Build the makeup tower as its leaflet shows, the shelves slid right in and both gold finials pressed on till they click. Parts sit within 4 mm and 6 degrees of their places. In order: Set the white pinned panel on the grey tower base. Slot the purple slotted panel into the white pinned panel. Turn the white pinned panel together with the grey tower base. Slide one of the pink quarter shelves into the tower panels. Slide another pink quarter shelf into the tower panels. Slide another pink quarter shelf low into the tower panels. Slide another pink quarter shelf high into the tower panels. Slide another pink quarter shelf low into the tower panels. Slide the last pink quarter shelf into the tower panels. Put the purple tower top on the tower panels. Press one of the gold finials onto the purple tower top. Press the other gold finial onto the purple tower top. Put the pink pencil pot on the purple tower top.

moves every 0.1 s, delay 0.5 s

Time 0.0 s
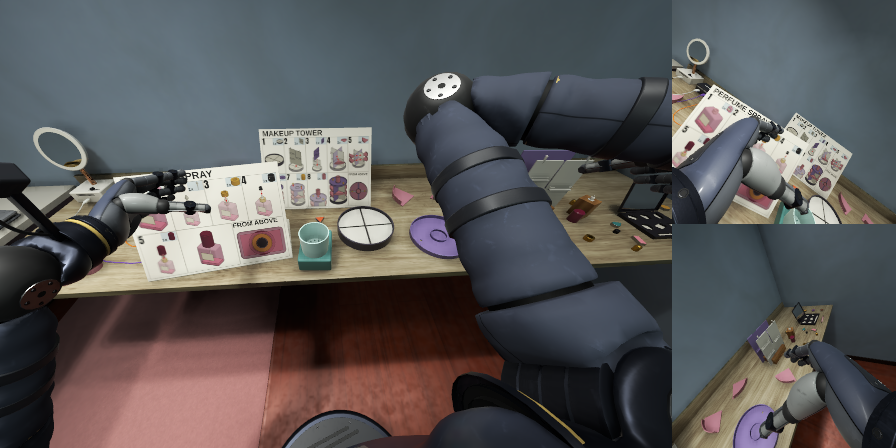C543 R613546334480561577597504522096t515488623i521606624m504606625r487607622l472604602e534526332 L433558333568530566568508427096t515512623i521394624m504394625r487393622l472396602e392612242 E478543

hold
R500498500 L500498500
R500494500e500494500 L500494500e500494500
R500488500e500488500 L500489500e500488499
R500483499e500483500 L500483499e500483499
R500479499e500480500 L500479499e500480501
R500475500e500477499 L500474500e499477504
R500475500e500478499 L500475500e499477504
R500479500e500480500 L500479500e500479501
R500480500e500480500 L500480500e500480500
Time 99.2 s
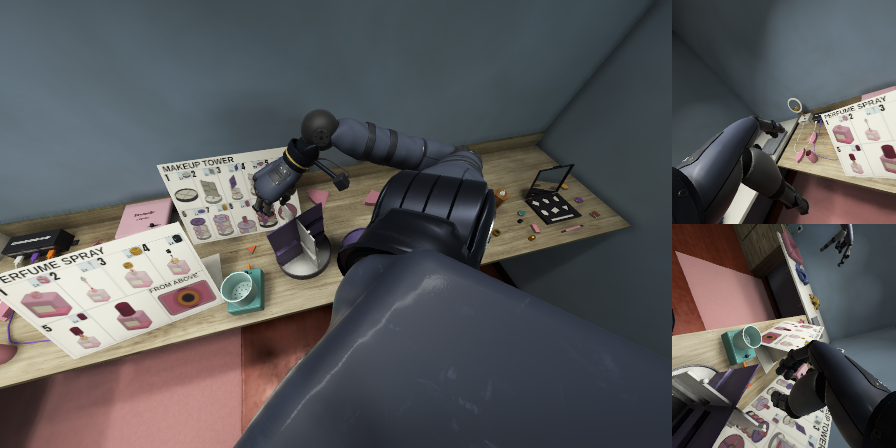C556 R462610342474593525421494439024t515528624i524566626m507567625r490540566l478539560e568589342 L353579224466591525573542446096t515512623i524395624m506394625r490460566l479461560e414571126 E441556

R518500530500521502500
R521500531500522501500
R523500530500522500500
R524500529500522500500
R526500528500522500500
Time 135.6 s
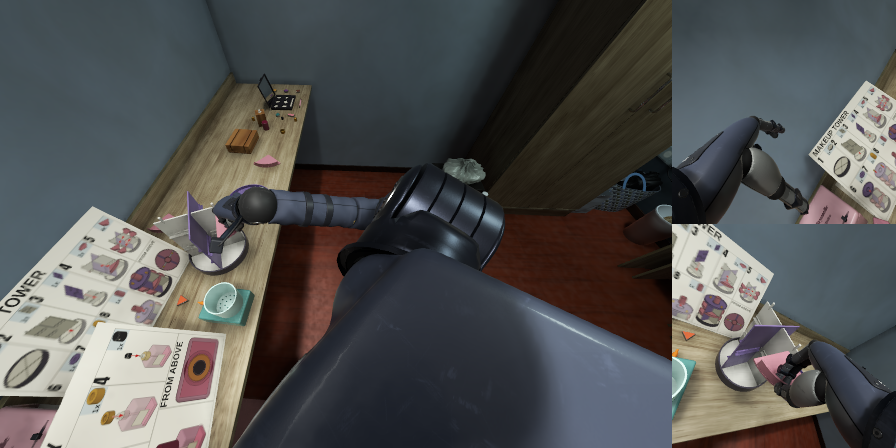C556 R429634331488599511415484550000t515541624i524555625m506554625r490543556l478542550e530617332 L353579224466591525573542447096t515512623i524395624m506394625r490460566l479461560e414572127 E441556

R486516506
R489511505
R494506503t502517493m499490495
hold
hold
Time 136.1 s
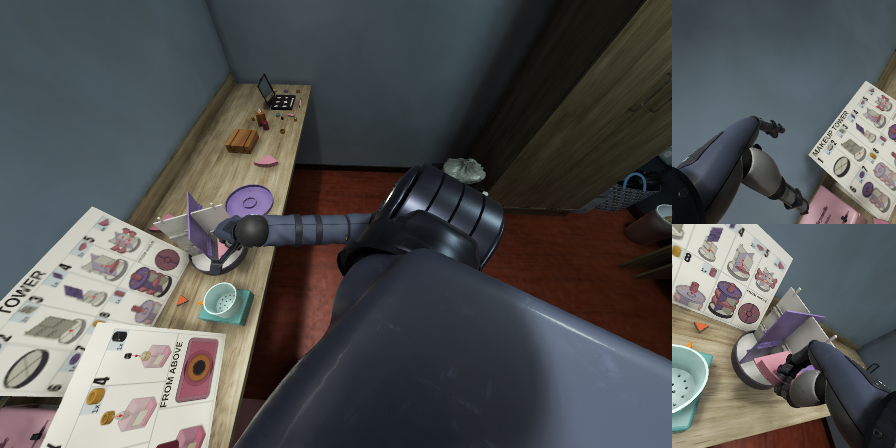C556 R422650332488599510415485550000t515541624i524555625m506554625r490543556l478542550e528620328 L353579224466591525573542446096t515512623i524395624m506394625r490460566l479461560e413572126 E441556

hold
R500499500
hold
hold
hold
hold
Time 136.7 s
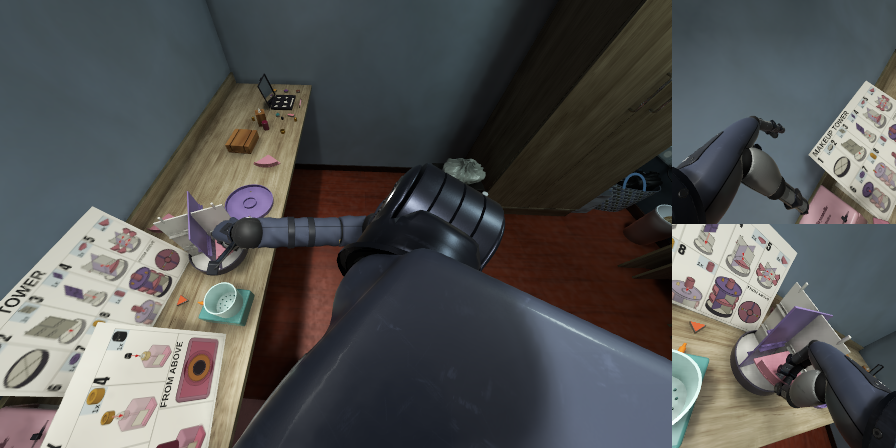C556 R419653333488599510415484550000t515541624i524555625m505554625r490543556l478542550e525621327 L353579224466591525573542446096t515512623i524395624m506394625r490460566l479461560e413572127 E441556

hold
R501500500
hold
hold
Rt501517493i498491496
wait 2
R496500502499499500500
R493500504499497500500
R491500504499496500500
R492500504498497501500
R493500503
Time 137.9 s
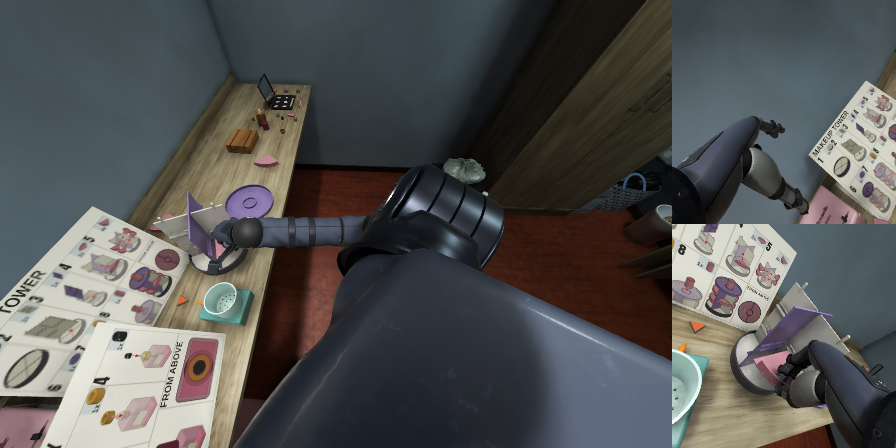C556 R419653333488599510415484550000t515541624i523554625m505554625r490543556l478542550e526621327 L353579224466591525573542446096t515512623i524395624m506394625r490460566l479461560e413572127 E441556

R494500503
R494500502
R495500502
R495500502
R495500502
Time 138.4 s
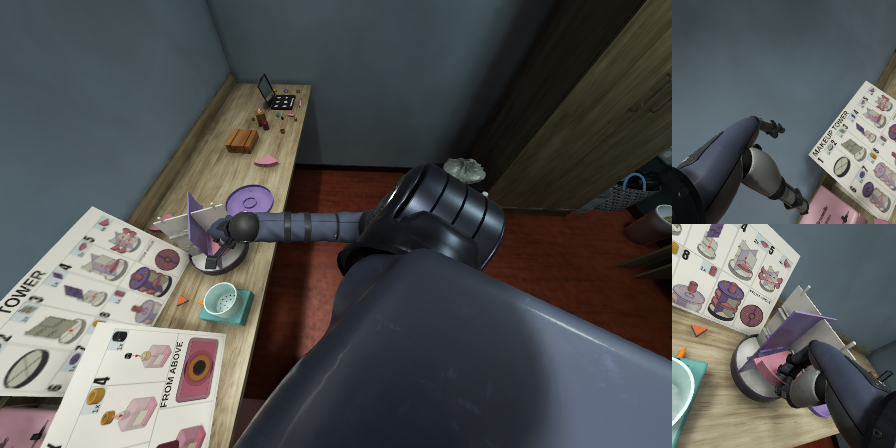C556 R415653334487599507413485547000t515541624i523554625m505554625r490543556l478542550e523620329 L353579224466591525573542446096t515512623i524395624m506394625r490460566l479461560e413572126 E441556

hold
R499499501
hold
hold
E502500
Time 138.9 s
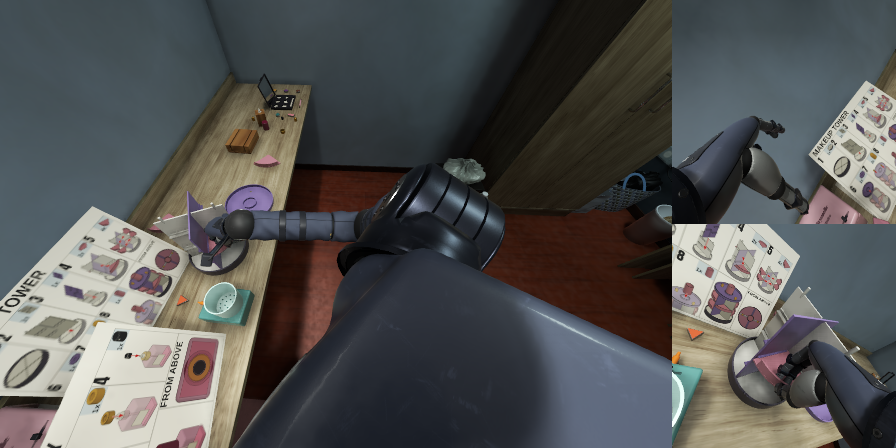C556 R412653336487599507413485547000t515541624i523554625m505554625r490543556l478542550e520620329 L353579224466591525573542446096t515512623i524395624m506394625r490460566l479461560e413572127 E441556

E513499
E536498
E566497
E596496
E622494
R500500500 E642493
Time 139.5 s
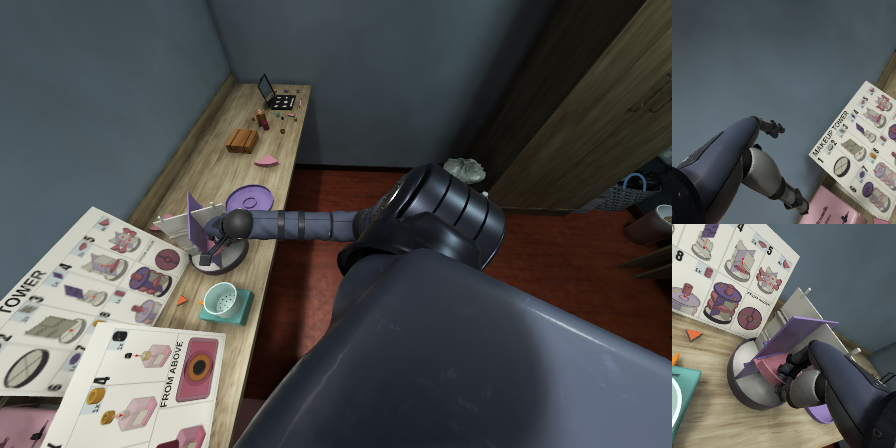C556 R413653336487599507413485547000t515541624i523554625m505554625r490543556l478542550e520620329 L353578225466591525573542446096t515512623i524395624m506394625r490460566l479461560e413572127 E441556

E655493
E661492
E658493
E646493
E627494
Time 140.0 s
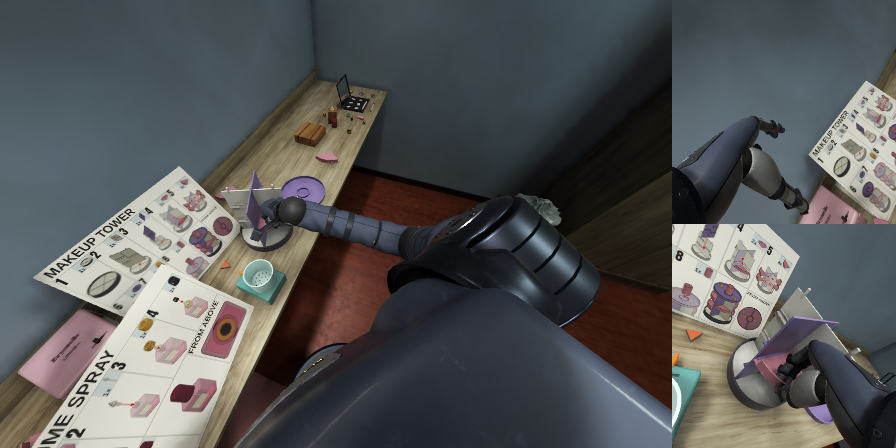C555 R466653363491599512442485580000t515541624i523554625m505554625r490543556l478542550e559620310 L364579288480591537542542420096t515512623i524395624m506394625r490460566l479461560e375572174 E467555

E602495
E571497
E540498
Rt500518493m500491496
hold
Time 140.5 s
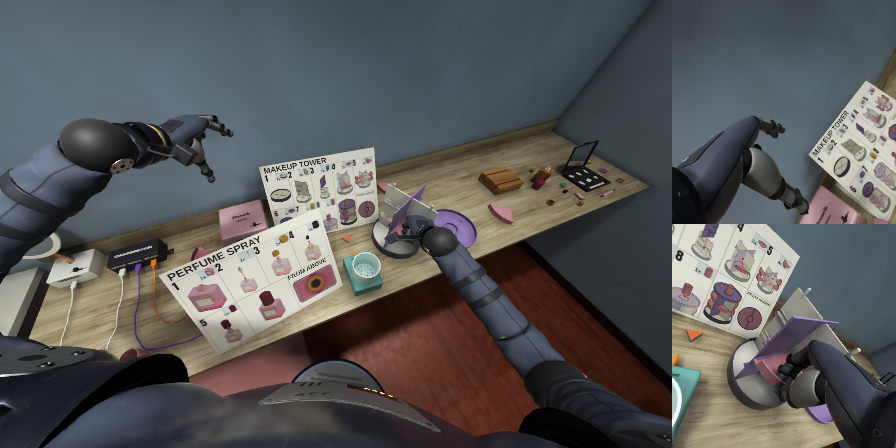C553 R574654343503599515522485597000t515541624i523554625m505554625r490543556l478542550e597621238 L450580369515591540468542415096t515512623i524395624m506394625r490460566l479461560e373573285 E515552

hold
hold
hold
hold
Rt500512496i499494498m500494497 L489505502500496501500t500495501i500509501m500506500
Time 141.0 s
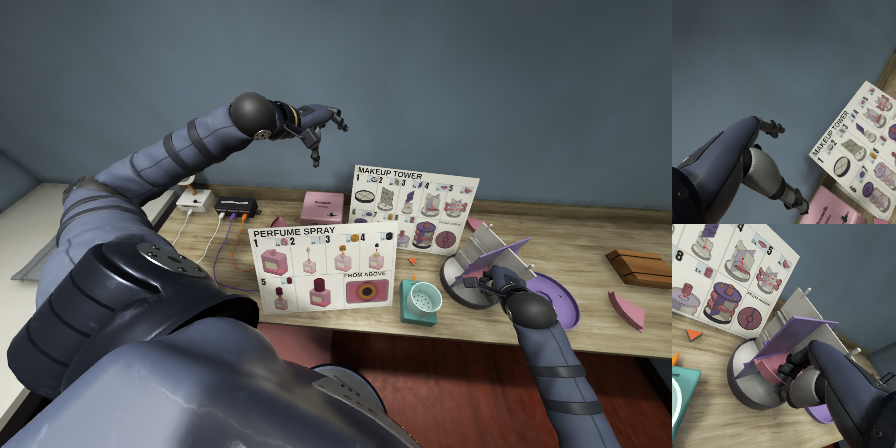C552 R605654314508599513550485585000t515541624i523554625m506554625r490543556l478542550e594621207 L495580377526591533444542429096t515512623i524395624m506394625r490460566l479461560e396573321 E533552

Rt500503499i500499499m500499499 L477511504499491502500t500488501i500515501m500512500e486488488
Rt500499500i500501500m500501500 L469515505499488503500i500514500m500512500e487501484
Rt500498500i500503500m500502500 L463518507499486503500t500487500i500511500m500512500e492515482
Rt500497500i500503500m500503500 L458520508498483504500t500487500i500512500m500512500e493524480
Rt500494500i500505500m500506500r500500501l500500501 L454522509498482504500t500486500i500513500m500512500e495527478
Rt500490500i500508500m500509500r500499502l501498504 L453522508499482504500t500487500i500512500m500512500
Rr500498506l501498506 L453523506499481504500t500489500i500512500m500512500
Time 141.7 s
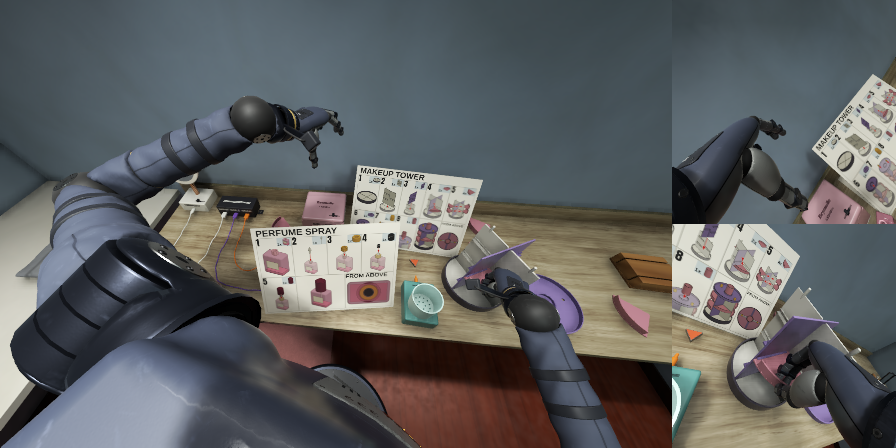C552 R605654314508599513551485585000t515540624i524555625m506555625r490543556l478542550e593621206 L489583379522591534449541424085t515504624i524407626m506402625r490460566l479461560e391571317 E534551

R500493499r500499504l500499503 L453522504499481504500t500490500i500510500m500512500
R500484499l501498503 L452523503499481504500t500491500i500505500m500511500
R498479496r500498503l501499503 L452523501500481503500t500492500i500503500m500505500
R495477490499500500500r500498504l501499503 L453523499501480503500t500497500i500502500m500504500e500518474
R492471484 L453524497502480503500i500501500m500501500e500515473
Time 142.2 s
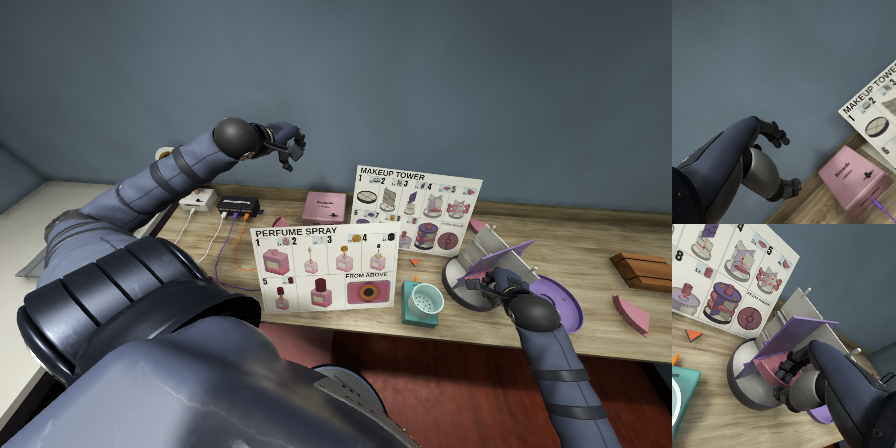C552 R605654314508599513551485585016t515532625i523562625m506563625r490542558l478541553e593621206 L465594383505593536473536411047t515485624i524425625m506421625r490460566l479461560e389586304 E534551

R491465480l500500502 L453523495503481504500t500497499i500503499m500504499r500500499
R494461478501499500500r500501501 L453524493503481504500t500499500i500501500m500501500r499500500
R500459477502499499500r500501501e516488487 L454524492502480503500t500496499i500502499m500502499r500500499
R513461479503499498500e519484483 L455524490502480502500t501492498i499504499m500504499r500500498l500499498
R526465481505499497500e519481477 L456524488502480502500t500500501i500499500m500499500r501500500l500499500
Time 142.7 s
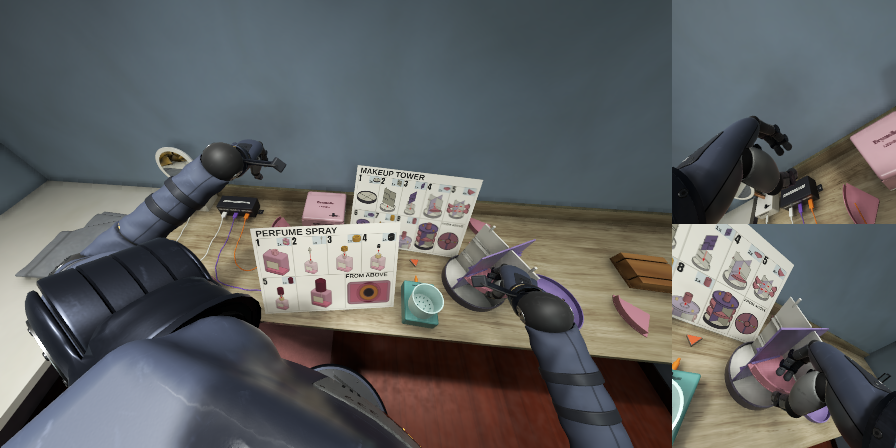C552 R604644311508599512551485585022t515528625i523565625m506565626r490539564l479539558e596619205 L438607384487593535505536407026t515474624i524433625m506433625r490460566l479461560e388596290 E534551

R534468482507499496500 L457525484501479502500t500503501r500500501
R536469483508499496500 L458525482500479502500l500500501e507510483
R536470483508499496500 L460525480500479501500e507509485
R536471483507499495500 L461526478500479501500e509510486
R532474485507499496500 L463526476498479500500e510511489
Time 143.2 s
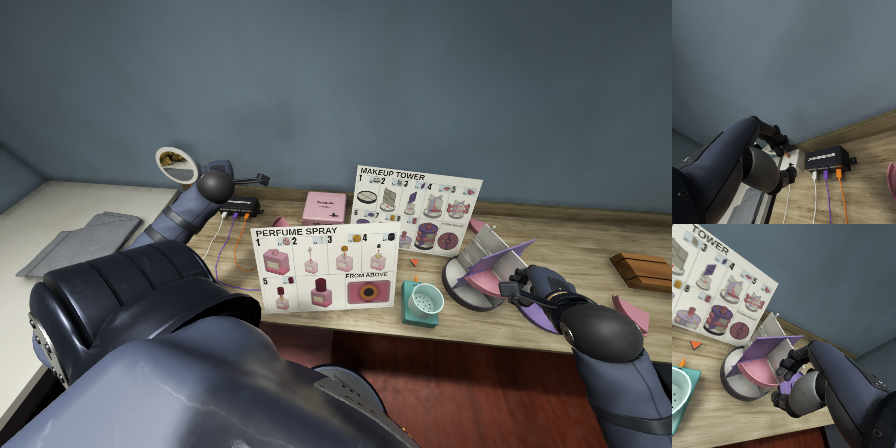C552 R606623299510598517549480585022t515528625i523565625m506565626r490540566l479539560e604612196 L412620379471590531536541416016t516468623i523437624m506437624r490460565l479461559e391605276 E534551

R528477487506499497500 L466525476496479498500e510510494
R521483490505499497500 L471524475494479497500e509509498
R514489493 L476524475493480495500e509508501
R507495496501500499500 L481523475492481493500
R502498499 L484521474490482492500
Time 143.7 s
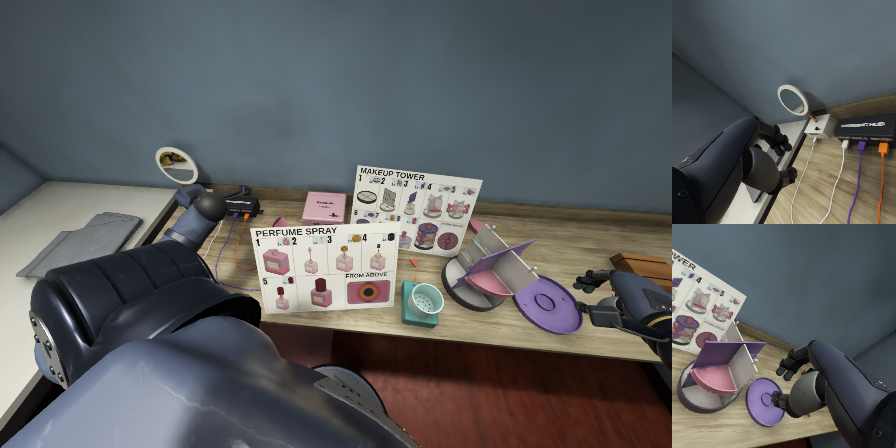C552 R625606290518594531545465582022t515528625i523565625m506565626r490540566l479539560e611599179 L389634368459590517565542436024t515473624i524434625m506434625r490460566l478461559e396611267 E534551

L487520474490483491500
L488520474491483490500
L488524475491484489500
L489529475492484489500e505504504
L491535480494487491500
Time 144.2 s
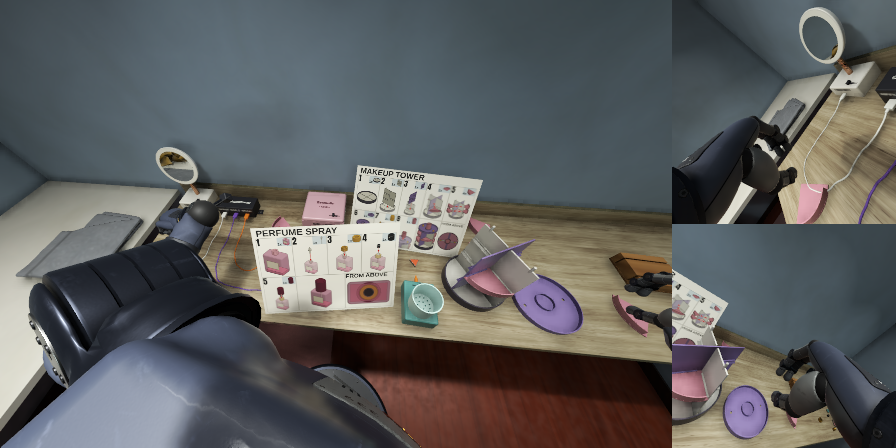C552 R633600286520591537543458580022t515528625i523565625m506565626r490540566l479539560e612594174 L375647353466594491588528461024t515473624i524434625m506434625r490460566l478461559e401615267 E534551

L494538488496492494500
L497533494498496497500
R501500500 L499525498
L500514500
L500505500
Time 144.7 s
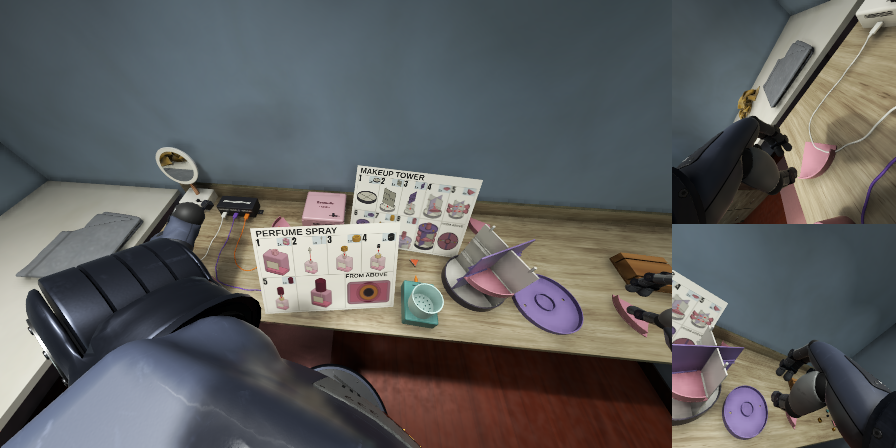C552 R633600287520591537543458580022t515528625i523565625m506565626r490540566l479539560e612594174 L369661338492595469599505488024t515473624i524434625m506434625r490460566l478461559e405618269 E534551

hold
hold
L501507499
L502515499
L502518499
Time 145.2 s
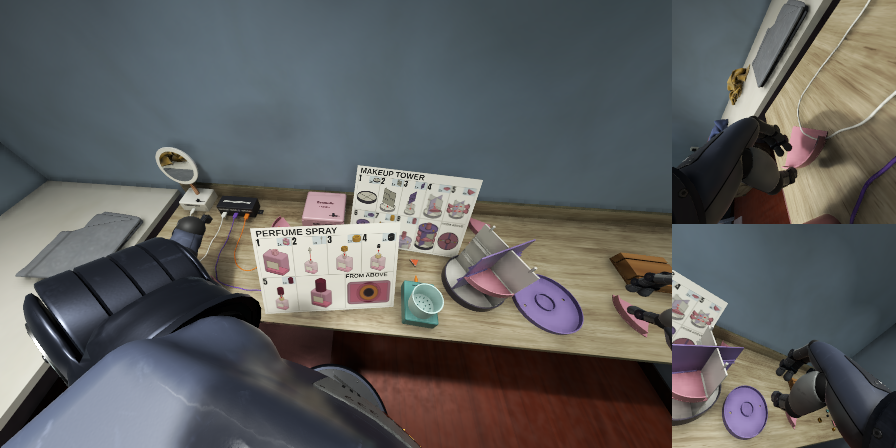C552 R633600287520591537543458580022t515528625i523565625m506565626r490540566l479539560e612594174 L368675335498594466600500493024t515473624i524434625m506434625r490460566l478461559e408620270 E534551

L501516500
L500514500
L500511500
L500506500
hold
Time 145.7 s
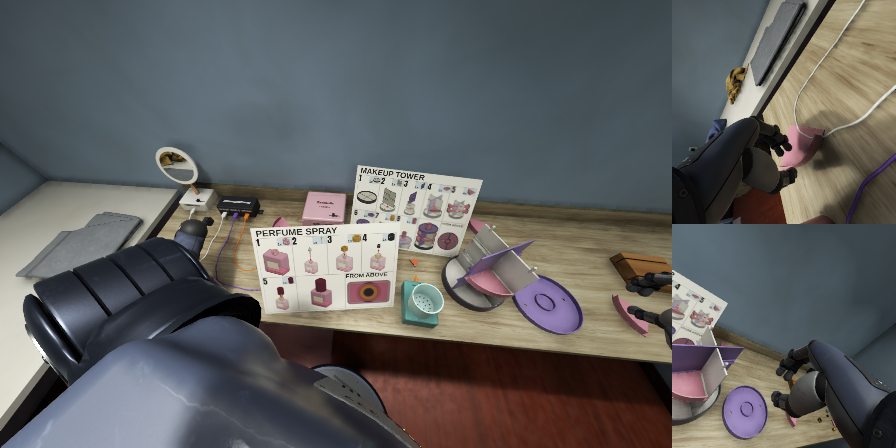C552 R633599287520591537543458580022t515528625i523565625m506565626r490540566l479539560e612594174 L369679335498594466600500493024t515473624i524434625m506434625r490460566l478461559e410621271 E534551

hold
hold
Lt500495500i500504500m500504500
hold
Lt500495500i500504500m500504500
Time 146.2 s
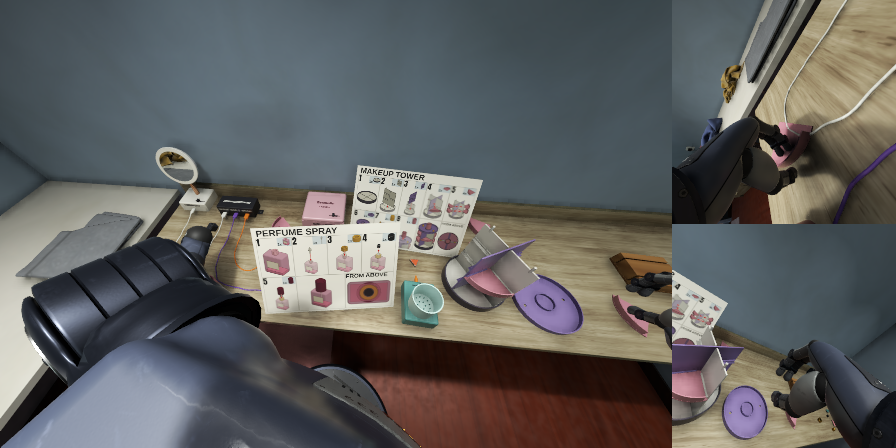C552 R633600287520591537543458580022t515528625i523565625m506565626r490540566l479539560e612594174 L369685335497594466600500493024t515473624i524434625m506434625r490460566l478461559e411622272 E534551

Lt500496500i500504500m500504500
Lt500496500i500504500m500504500
Lt500496500i500504500m500504500
Lt500496500i500504500m500504500
Lt499496500i500504500m500504500
Lt499496500i500504500m501504500
Lt500496500i500505500m501505500
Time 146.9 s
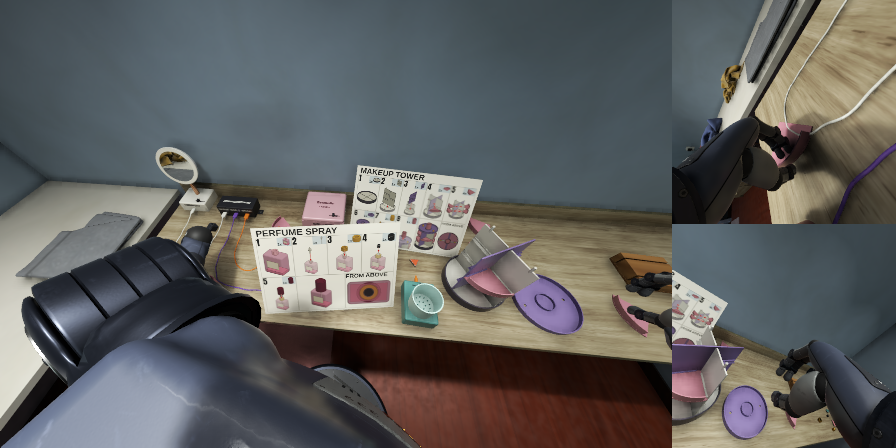C552 R633599287520591537543458580022t515528625i523565625m506565626r490540566l479539560e612594174 L369685335497594466600500493011t515466624i524440625m506440625r490460566l478461559e411622272 E534551

Lt500500499i500505500m500502500
Lt501494498i499502499m499502499r500500499
Lt501486495i498504498m499504497r500500497l501500498
Lt502479492i498506497m499507496
L500495500501500501500i498507497r500500497l501500497
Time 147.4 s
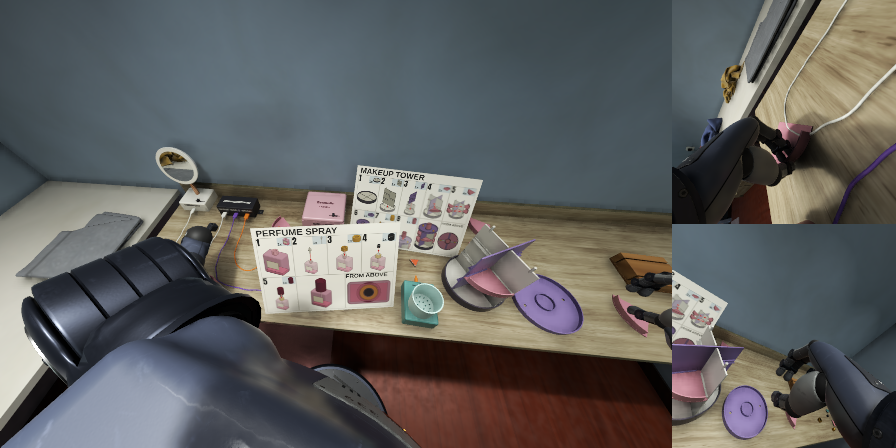C552 R633599287520591537543458580022t515528625i523565625m506565626r490540566l479539560e612594174 L369685335497594466600500493002t515462625i524445625m506445625r490460566l478461559e411622272 E534551

L501484499501500505500t502482493i498508497m500508496r500500497
L501474499500500508500i498509496r500500497l501500498
L501469500500500507500m500509496r500500497l500500498e492495494
L501463500500500504500e489493495
L500455500r500499497l500500498e488492496
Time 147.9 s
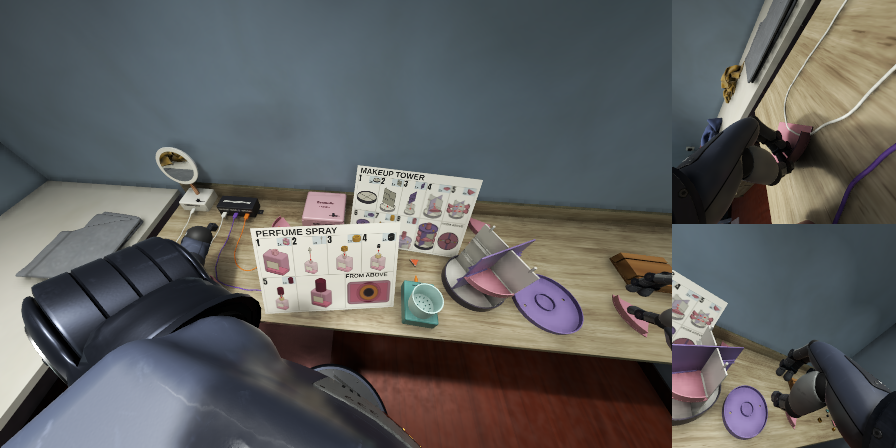C552 R633600287520591537543458580022t515528625i523565625m506565626r490540566l479539560e612594174 L369684335497594466600500493000t515460624i524446625m506446625r490460564l479461558e411622271 E534551

L499449500e487491499
L499447500r500499498l500499498e486489502
L502447501500501500500e486489505
L505447506501504502500r499499498l500499498e503502511
L511452511501507504500e523516517
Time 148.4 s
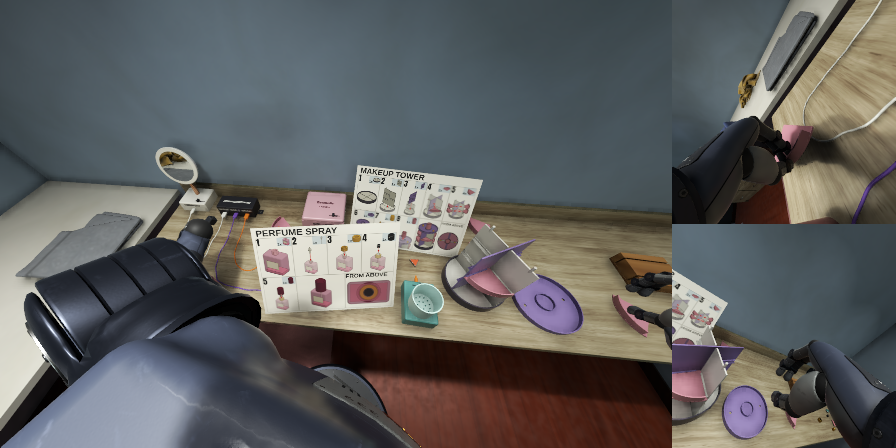C552 R633599287520591537543458580022t515528625i523565625m506565626r490540566l479539560e612594174 L369668335488594467599510493000t515459624i524446625m507446625r490460560l479461555e407619268 E534551

L520463518503512507500e518512514
L526475523504517509500m498509495r500498499l500499499
L527486525505519510500
L528494525506519509500
L529497526507519508500
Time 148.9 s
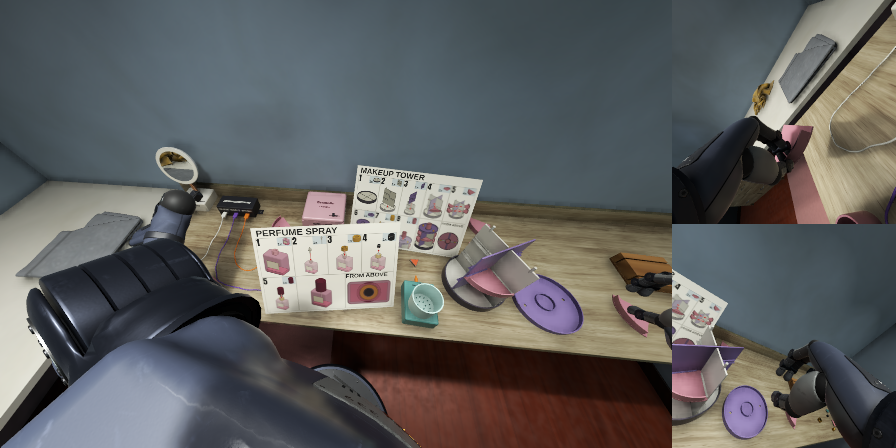C552 R633599287520591537543458580022t515528625i523565625m506565626r490540566l479539560e612594174 L371639337485594469599513489000t515459624i524446625m507446625r490459557l478459552e407619272 E534551

L531497526507519507500e498498496
L533497525507520507500e496497497
L536497524506521506500e496498499
L539497523505521504500e497498502
L542496522504521503500e498497505
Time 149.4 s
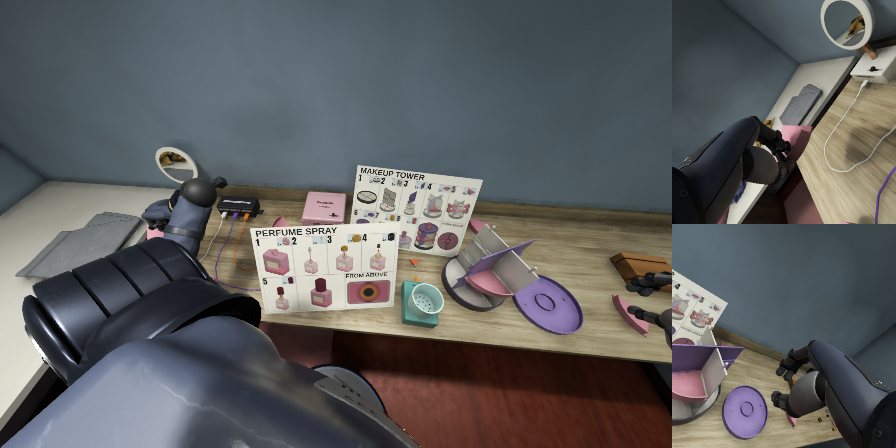C552 R633599287520591537543458580022t515528625i523565625m506565626r490540566l479539560e612594174 L384629350462591486587530461000t515459624i524446625m505446625r490457555l478458551e408620273 E534551

L546496522503521503500e498498508
L548496520502521503500e499498512
L549496518501521502500e500498515
L549496517500521502500e501498517
L550496515499520502500e503498519
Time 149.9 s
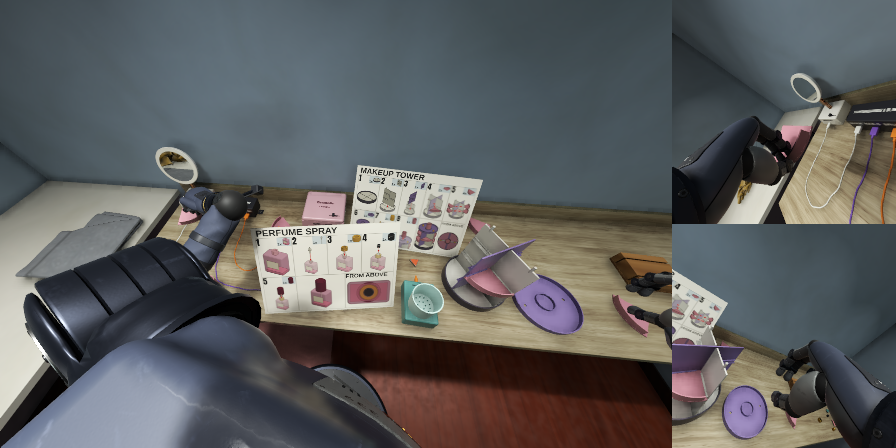C552 R633599287520591537543458580022t515528625i523565625m506565626r490540566l479539560e612594174 L403627364451586513562545436000t515459624i524446625m505446625r490457555l478458551e406619273 E534551

L551496514499520502500e505499520
L551496512499520501500e506499520
L551496510498520501500t502484494e507499520
L552496507498520502500e509499521
L552496506498519502500e511499522
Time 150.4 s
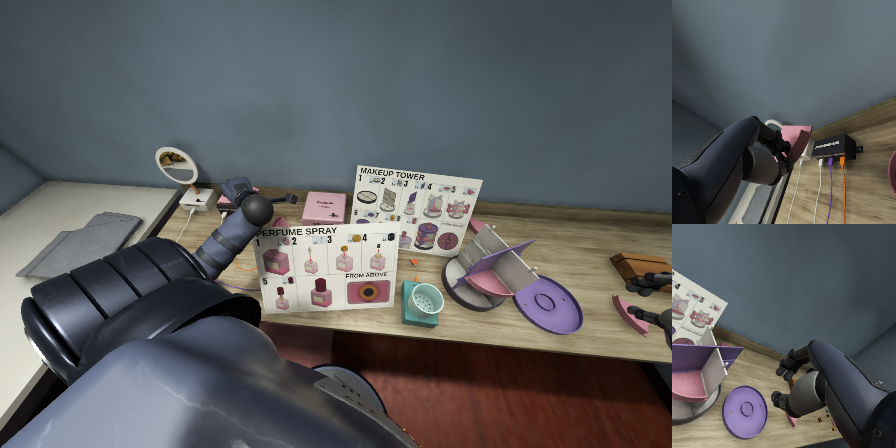C552 R633599287520591537543458580022t515528625i523565625m506565626r490540566l479539560e612594174 L430625376456583533530549418000t515459624i524446625m505446625r490457555l478458551e406618282 E534551

L552496504497519502500
L552496502497519502500
L553496501497519502500
L553496500497519502500
L552496498496520502500
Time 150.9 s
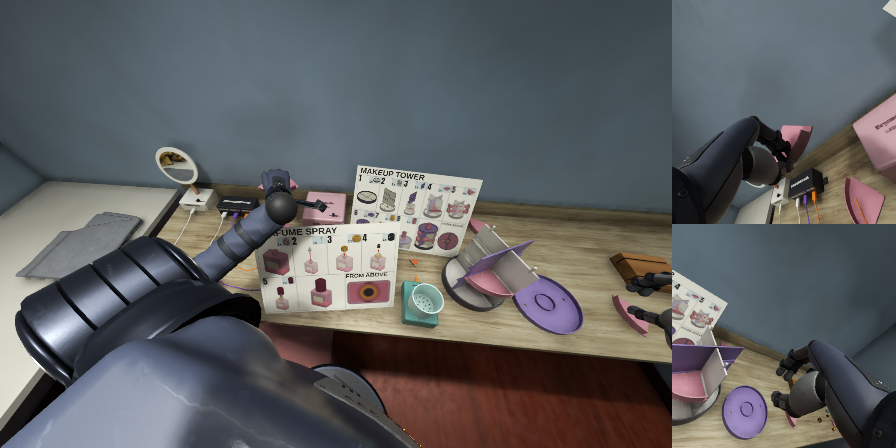C552 R633599287520591537543458580022t515528625i523565625m506565626r490540566l479539560e612594174 L459623381467583545496546411000t515460624i524446625m505446625r490457555l478458551e411617294 E534551

L552496496496520502500
L552495494496520502500e520495522
L552495492496520503500
L551495490495521503500
L551496488495521504500
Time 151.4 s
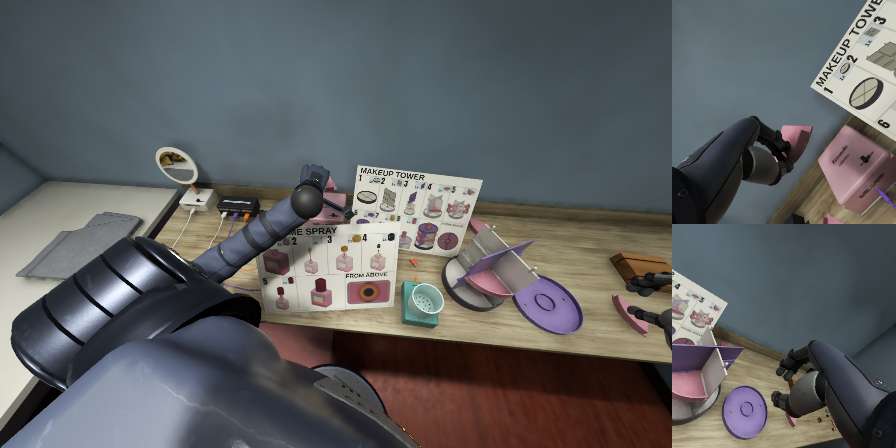C552 R633600287520591537543458580022t515528625i523565625m506565626r490540566l479539560e612594174 L489621382480584550463540417000t515460624i524446625m505446625r490457555l478458551e422617306 E534551

L551495486495521504500
L551495485495521504500
L550495483495521504500
L549495482496521504500t501484494
L548495481497522504500
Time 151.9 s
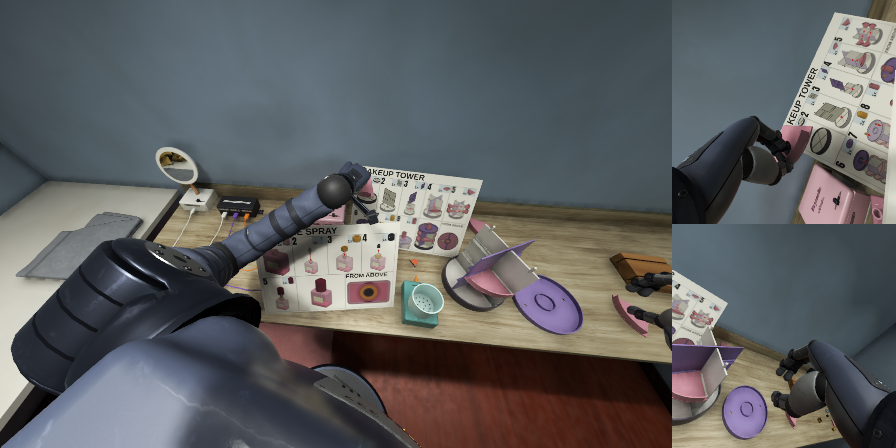C552 R633600287520591537543458580022t515528625i523565625m506565626r490540566l479539560e612594174 L518619378493588548431531434000t515460624i524446625m505446625r490457555l478458551e435615317 E534551

L547495480498522504500
L546495479498522503500
L544495478498522502500
L543495477499522502500
L542496476499522501500
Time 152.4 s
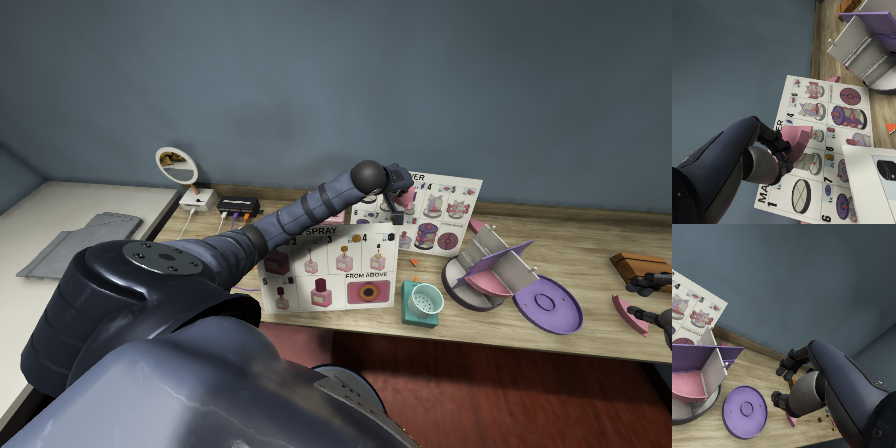C552 R633600287520591537543458580022t515528625i523565625m506565626r490540566l479539560e612594174 L546616369503591541408519464000t515460624i524446625m505446625r490457555l478458551e453610326 E534551

L541495476499522501500
L539498477499521501500
L535504480499518501500
L525510485499513501500
L513516492500507500500
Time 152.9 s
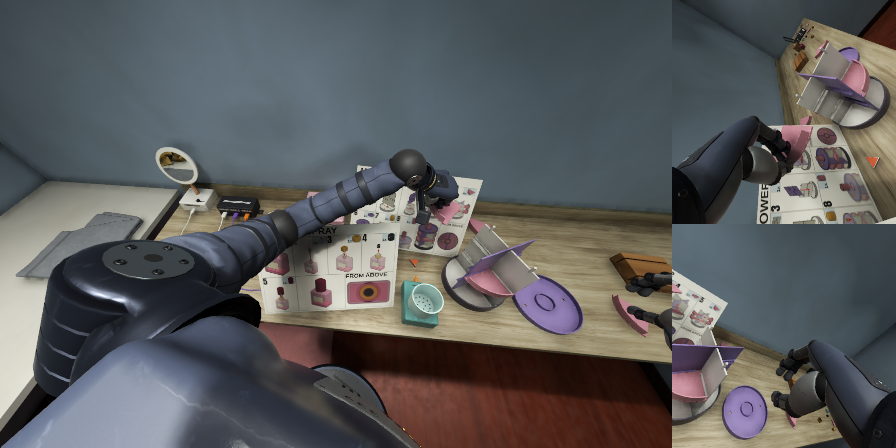C552 R633600287520591537543458580022t515528625i523565625m506565626r490540566l479539560e612594174 L571614356513592536401512505000t514460624i524446625m505446625r490457555l478458551e471603330 E534551

L504515498500503499500
L500508499
L499502500
hold
hold
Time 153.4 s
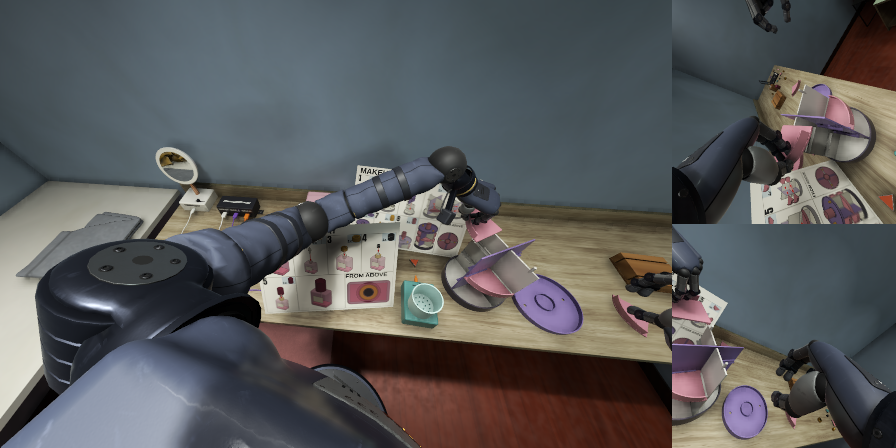C552 R633600287520591537543458580022t515528625i523565625m506565626r490540566l479539560e611594174 L589617346521593529407510536000t514460624i524446625m505446625r490457555l478458551e484598329 E534551

hold
hold
L498509500500503499500
L498519500500505498500
L499529500499503498500
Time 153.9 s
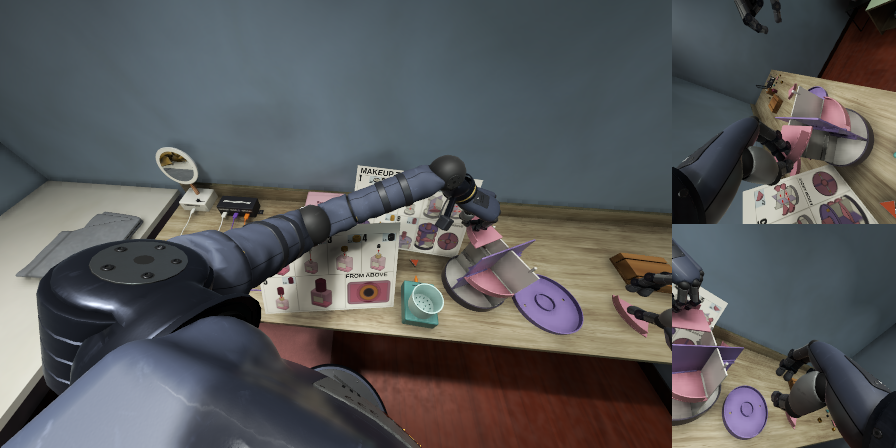C552 R633600287520591537543458580022t515528625i523565625m506565626r490540566l479539560e612594174 L590620345522593528408511537000t514460624i524446625m505446625r490457555l478458551e484599328 E534551

L500534500
L501537499
L501537499
L501537499
L500537500
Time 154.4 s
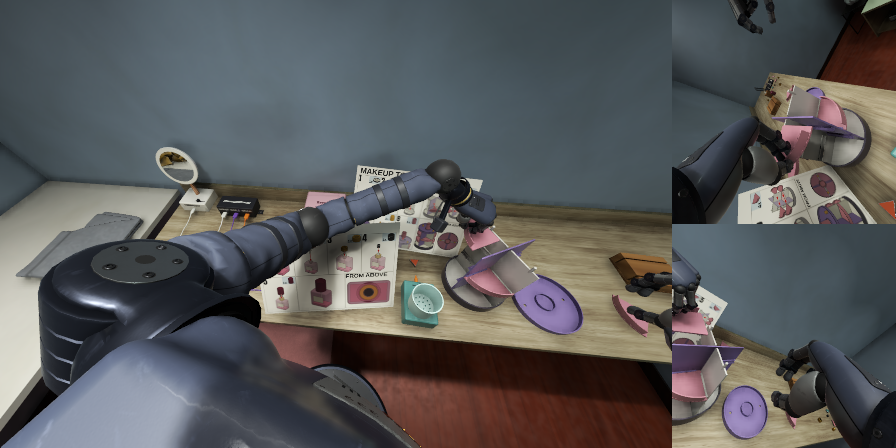C552 R633600287520591537543458580022t515528625i523565625m506565626r490540566l479539560e612594174 L589625345525593527410512541000t514460624i524446625m505446625r490457555l478458551e482602326 E534551

L500533500
L500528499
L501523499
L501521499
L501518499
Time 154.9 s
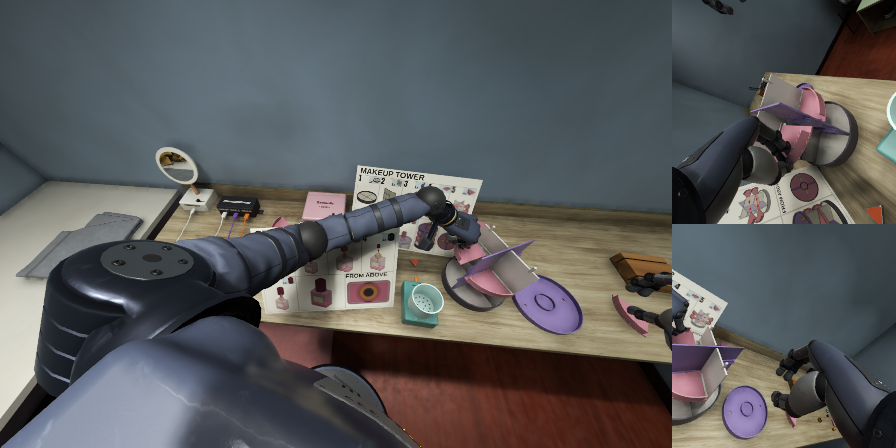C552 R633600287520591537543458580022t515528625i523565625m506565626r490540566l479539560e612594174 L590646345525593526410513541000t514460624i524446625m505446625r490457555l478458551e482608321 E534551

L501515500t500485494m500510495
L500509500
hold
hold
hold
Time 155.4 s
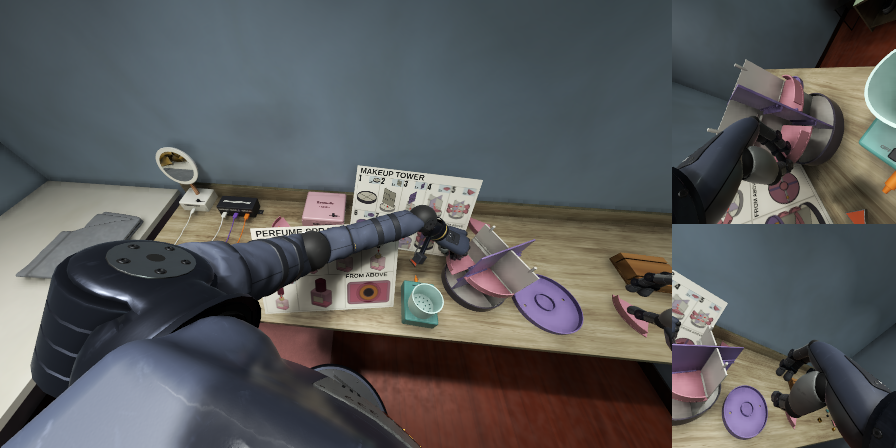C552 R633600287520591537543458580022t515528625i523565625m506565626r490540566l479539560e612594174 L590660345525593526410513541000t514460624i524446625m505446625r490457555l478458551e484611317 E534551

hold
L503500498
L507501496
L508501496501501499500
L506500497
L505500497500500500500
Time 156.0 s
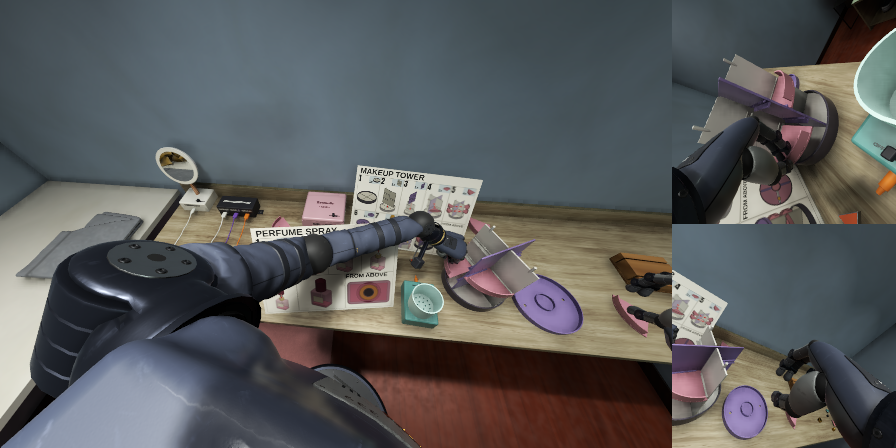C552 R633600287520591537543458580022t515528625i523565625m506565626r490540566l479539560e612594174 L590664345526593527410513541000t514460624i524446625m505446625r490457555l478458551e484611316 E534551

L505500497
L505500498
L505500498
hold
hold
